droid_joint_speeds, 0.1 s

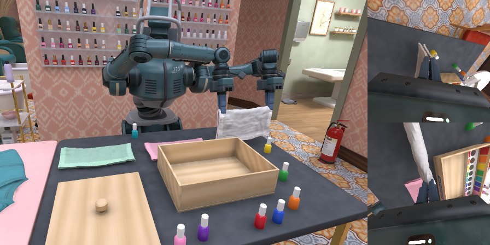R joints 121 -13 -99 71 -73 83 -8, 434 153 168, 29 0 -96, 96 0 29, 4. L joints 131 76 -110 110 -84 92 -57, 432 380 169, 28 0 -96, 96 0 28, 4. Torso joints 253. Base. Camera 1228 -307 457, -87 33 -36, 33 94 6

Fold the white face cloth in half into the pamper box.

[0.10, 0.22, 0.07, -0.05, -0.01, 0.08, -0.23, 0.99, 0.02, -0.32, 0.15, -0.26, 0.11, 0.01, 0.08, 0.99, -0.001, 0.000, 0.000, 0.00]
